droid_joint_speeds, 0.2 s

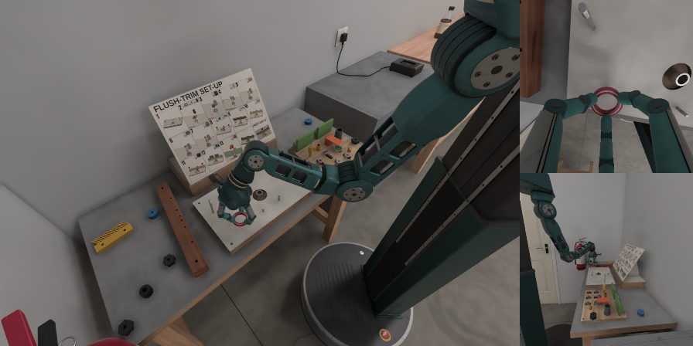R joints 6 15 99 19 -79 153, 522 -9 70, 0 1 -100, -92 -39 0, 38, tips 0 -24 153, 24 14 153, -25 14 153. Torso joints 749. Base. Camera 417 411 709, 5 -69 -72, -100 -3 -5

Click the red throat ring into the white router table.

[0.27, -0.06, 0.12, 0.09, -0.12, -0.13, 0.85, 0.000, 0.000, 0.000, 0.000, 0.000, 0.000, 0.000, 0.000, 0.000, 0.000, 0.000, 0.000, 0.00]
